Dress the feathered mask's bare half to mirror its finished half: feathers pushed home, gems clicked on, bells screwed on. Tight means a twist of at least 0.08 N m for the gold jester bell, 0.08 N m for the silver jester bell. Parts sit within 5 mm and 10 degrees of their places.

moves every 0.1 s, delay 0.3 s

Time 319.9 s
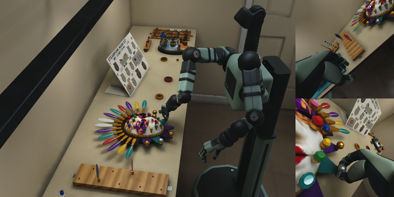C536 R521795611500600500467500594018t513523604i520553605m505555605r492536547e553700622 L563751489500600500600500494027t513480604i518442605m503441605r490441602e600659531

Ri500501500m500501500
R501499502500495500500t500499500
R501499502500477500500i500501500m500501500
R501499501500457500500t500499500i500501500m500501500
R501499502500448500500t500496500i500505500m500505500e497480525
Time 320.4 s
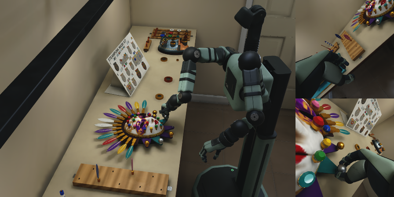C536 R521795611500600500464500593021t513521605i520554606m505556605r492536547e554700622 L563751489500600500600500494027t513480604i518442605m503441605r490441602e600659531

R502499502500446500500t499492500i500510500m500508500r500499504e492485535
R502499502500446500500t499492500m500506500r500498505
R501500501500446500500t500496500r500498506
R501499501500451501500i500502500r500499505
R501499501500456501500t500501500e499488542
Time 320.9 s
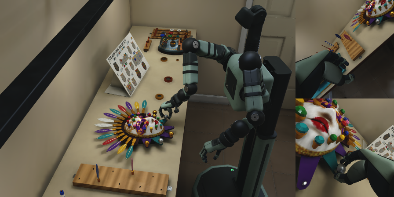C536 R521795611500600500407500538033t513516605i520561606m505562605r492535549e552692632 L563751489500600500600500494027t513480604i518442605m503441605r490441602e600659531

R501499501500458500500e501491541
R501498501500458500500r500500501
R501499501500457500500
R500500501500453500500
R500500501500448500500
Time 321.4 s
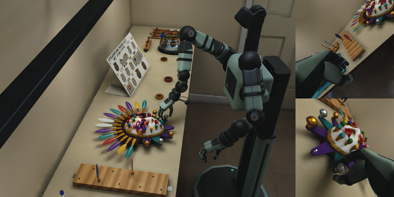C536 R522795611500600501411501455037t513514605i520564606m505564605r492534555e551685654 L563751488500600500600500494027t513480604i518442605m503441605r490441602e600659531

R501499501500445500500
R501499500500445501500
R501500500500445501500
R501500501500445500500
R502499501500445500500
